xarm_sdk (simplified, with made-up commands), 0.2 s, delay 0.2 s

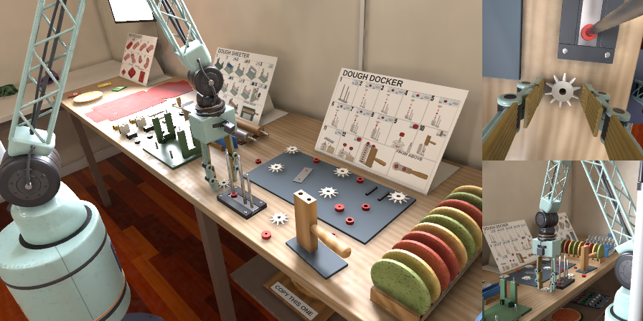R 517 -144 27, 0 0 -100, -100 4 0, 61. Camera -23 -1017 672, 50 71 -50, 76 -63 -13
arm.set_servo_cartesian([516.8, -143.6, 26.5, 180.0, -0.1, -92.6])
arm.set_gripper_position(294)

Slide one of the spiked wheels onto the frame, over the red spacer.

arm.set_servo_cartesian([516.8, -143.6, 31.5, 180.0, -0.1, -92.6])
arm.set_gripper_position(216)
